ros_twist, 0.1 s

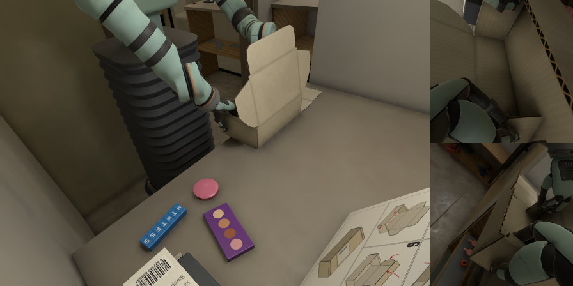R 456 -46 868, -1 -5 -100, 14 99 -5, 5, tips 13 41 102, 17 57 105, 4 61 104. L 516 152 885, 41 28 -87, -60 80 -2, 0, tips 13 -28 104, 17 -37 104, 4 -39 104. Base. Camera 898 -399 1286, -63 44 -63, 65 75 -12

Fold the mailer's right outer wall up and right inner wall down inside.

right_twist: {linear: {x: 0.000, y: 0.000, z: 0.000}, angular: {x: 0.00, y: 0.00, z: 0.00}}
right_gripper: {position: 0.000}
right_thumb: {thumb_x: -0.010, thumb_y: -0.070, thumb_z: 0.030}
right_index: {index_x: 0.000, index_y: 0.051, index_z: 0.010}
right_middle: {middle_x: 0.000, middle_y: 0.026, middle_z: 0.005}
left_twist: {linear: {x: 0.000, y: 0.007, z: -0.003}, angular: {x: 0.00, y: 0.00, z: 0.00}}
left_gripper: {position: 0.000}
left_thumb: {thumb_x: 0.000, thumb_y: 0.000, thumb_z: 0.000}
left_index: {index_x: 0.000, index_y: 0.000, index_z: 0.000}
left_middle: {middle_x: 0.000, middle_y: 0.000, middle_z: 0.000}
cmd_vel: {linear: {x: 0.000, y: 0.000}, angular: {z: 0.00}}
